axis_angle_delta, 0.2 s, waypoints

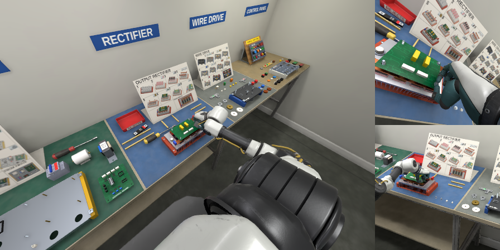R 426 -445 83, 8 -1 -100, 98 -16 8, 0, tips 18 35 106, 19 57 108, 7 43 68, -10 40 60, -21 40 54. Base. Head -39 48. Camera 51 -56 698, 52 -42 -75, -63 -77 0

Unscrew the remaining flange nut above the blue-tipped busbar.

position: 0.0 0.0 -0.1; rotation: 0.00 0.00 1.00 18.0; gripper: 0.0; thumb: 0.1 0.3 -0.1; index: 0.0 -0.5 -0.3; middle: 0.0 0.0 0.1; ring: -0.1 0.1 0.0; little: -0.1 0.0 0.0
base: 0.0 0.0 0.0
